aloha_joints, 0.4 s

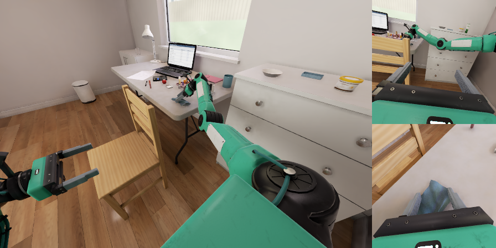R joints 69 28 25 34 35 -94 106, 808 -553 761, 54 53 -65, 70 -72 -1, 66. L joints 30 20 -19 118 -80 70 -39, 496 22 852, -3 -100 -8, -100 3 -1, 110. Torso joints 375. Camera 121 -56 1179, 60 -50 -62, -64 -77 0
[0.525, 0.357, -0.323, 2.051, -1.405, 1.213, -0.678, 1.00, 1.200, 0.486, 0.430, 0.601, 0.609, -1.638, 1.857, 0.60, 0.375]

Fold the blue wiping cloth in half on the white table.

[0.525, 0.357, -0.323, 2.052, -1.405, 1.213, -0.677, 1.00, 1.040, 0.430, 0.493, 1.027, 0.596, -1.755, 2.100, 0.58, 0.375]
